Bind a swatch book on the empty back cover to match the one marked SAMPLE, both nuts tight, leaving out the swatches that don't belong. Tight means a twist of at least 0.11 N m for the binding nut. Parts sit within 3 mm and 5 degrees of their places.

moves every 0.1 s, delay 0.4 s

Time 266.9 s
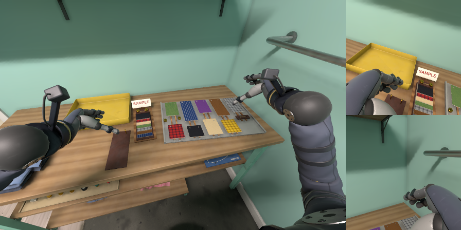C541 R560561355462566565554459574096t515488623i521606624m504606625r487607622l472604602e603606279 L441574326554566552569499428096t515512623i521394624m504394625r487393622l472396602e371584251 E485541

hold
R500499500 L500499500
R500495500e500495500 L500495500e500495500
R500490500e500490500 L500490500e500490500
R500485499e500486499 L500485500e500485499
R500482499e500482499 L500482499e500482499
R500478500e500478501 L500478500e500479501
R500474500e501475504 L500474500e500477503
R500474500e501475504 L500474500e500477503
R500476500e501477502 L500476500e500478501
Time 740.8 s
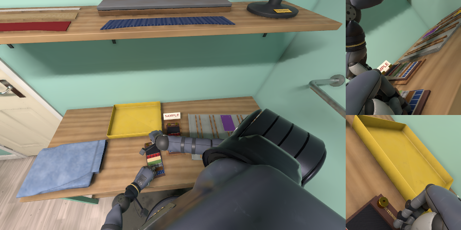C552 R468684340498600504450496587000t510548619i520544622m500557625r489543556l478542551e559621302 L471692297528586542451551429000t521456580i517450625m506456575r490460566l478462560e438630191 E458552

Li499497500
R497501498t504515491i499494498m497487493
Rt503514491i499497499
Rm498487493 Li499496500
Rt503512492i499496498m502491495 L500502500
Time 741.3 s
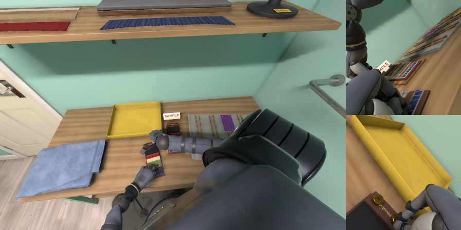C552 R468684340499600504451496587000t513548619i522543622m508553625r489543556l478542551e560621302 L471692297528586542451551429000t521456580i517451625m506456575r490460566l478462560e438630190 E458552

Rt503511493i499496499m502493496
R500500500500500500500
Rm502493496
Rt502511493 Li499496500
hold
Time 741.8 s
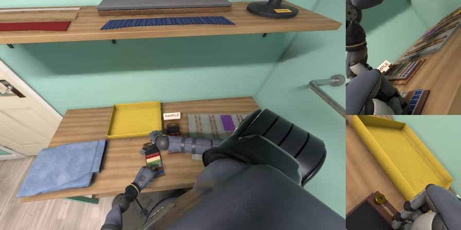C552 R468684339498600503450496587000t514551617i524543622m502548623r489543556l478542551e560621302 L471693297528586542451551429000t521456580i517450625m506456575r490460566l478462560e438630190 E458552

Ri499495498
R499500502t501506495i501499499m502495497r500499501l500500501 Li499496501
R497501503t499492501i503508503m503507501r500500503l501499503
R497501503499500501500t498478505i504523504m502517503r501498508l501498507 Li499495501
Rt497473505i506527505m502519503r501498508l500498505
R500501503500500500500i504527503m501517503r500498506
Rt500489502i501522502m501513502r500499503l500500502
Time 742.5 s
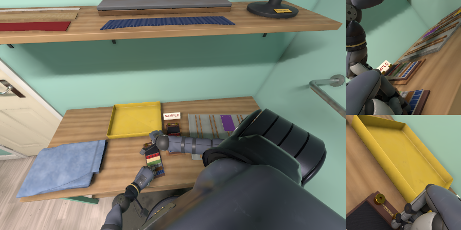C552 R468684339498600503450496587000t514550616i524543623m502548623r489543556l478542551e560621302 L471693297528586542451551429000t521456580i517450625m506456575r490460566l478462560e438630190 E458552

Ri499520500m502509501 Li500499500
Rt502500502i498517500m502506501r500500501
R500502503t502501501i497513499l500500501 Li499500500
R500501502i497511500m503499500 Li499500500
R500499502t501501501i496510501m503498500 Li500501499
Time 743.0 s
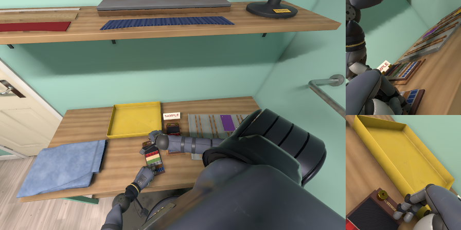C552 R467684339497600502450497587026t511523621i527561625m505568625r490540565l478540557e559621302 L471693298528586542451551429000t521456580i516447626m506456575r490460566l478462560e438630191 E458552

R499496502t501501501m502496499 Li500502499
R499496502i498507502m501497499l501499501 Li500502499
Ri499501501m499497499 Li500499500
R500499500t501501501i501493501
Ri502492500
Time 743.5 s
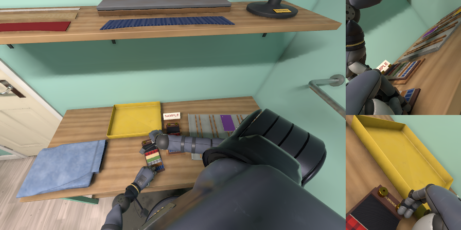C552 R468684340498600503450496587033t514523623i522571623m507572626r490540566l478540559e559621302 L471693297528586542451550429000t521456580i517449625m506456575r490460566l478462560e438630191 E458552

hold
Ri502497500
R500500499 Li499497500
R500499499
R500499499 Li499496501
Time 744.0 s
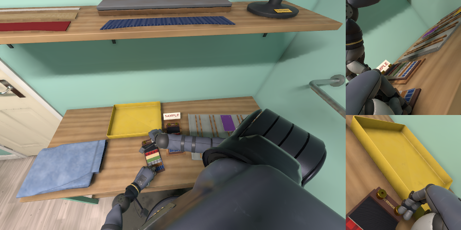C552 R467683340498600503450497587030t515525625i522571626m507569625r490540566l479539560e559621302 L471693297528586542451550429000t521456580i517453624m506456575r490460566l478462560e438630190 E458552

hold
Li499496501
Li499496501
R500500500500498500500 L500499500i499495501
R500499500499492499500 L500492502
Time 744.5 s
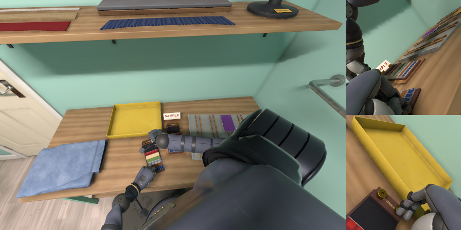C552 R468682340498600503450497587029t515525625i524568626m507569625r490540566l479539560e560621302 L471693297528586542451550429000t521456580i517452625m506456575r490460566l478462560e438630190 E458552

R498498502497485498500 L499487508
R494499508498482498500 L496490522i500498501
R490501514499482499500 L494497531i500499500
R488501516499483500500 L496504525i500501500
R489500515500486500500 L498507512
R494499508500489500500 L499505503i500502500
R499499501500492501500 L500501500
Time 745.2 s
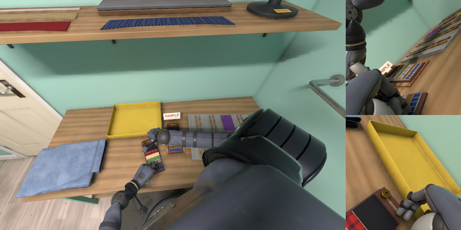C552 R466682341500600500435500576029t515525625i524568626m507569625r490540566l479539560e561617309 L470689301528586542451550429000t521456580i517451625m506456575r490460566l478462560e436630193 E458552

hold
hold
hold
Li500498501
L500501499
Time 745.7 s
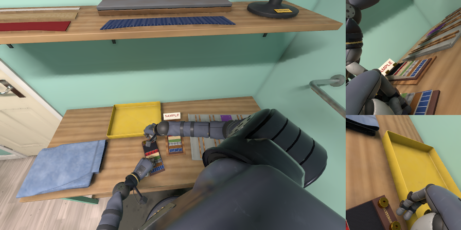C552 R462682347500600500419500559029t515525625i524568626m507569625r490540566l479539560e559612318 L469691308528586542451550429000t521456580i517453624m506456575r490460566l478462560e438630201 E458552

L500503499
L500505500
L500506500
L500507500
Li499500500
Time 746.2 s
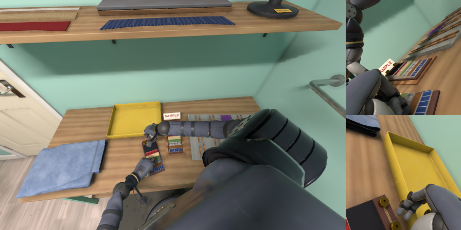C552 R463682347500600500419500558029t515525625i524568626m507569625r490540566l479539560e559612318 L469691308528586542451550429000t521456580i517452625m506456575r490460566l478462560e438630200 E458552

hold
hold
L500507500
hold
hold
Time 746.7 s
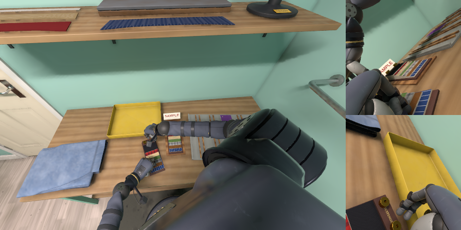C552 R462682347500600500419500558029t515525625i524568626m507569625r490540566l479539560e559612319 L469692309529586543451551429000t521456580i517451625m506456575r490460566l478462560e438630202 E458552

R500503500502506502500i500499500 Li500501500
R500505500504513505500
R501506500504516504500
R500505501502516501500
R499505501500516500500e490513483
R499505501500516500500e489512484
R500505500500516500500e488512483 Li500502499
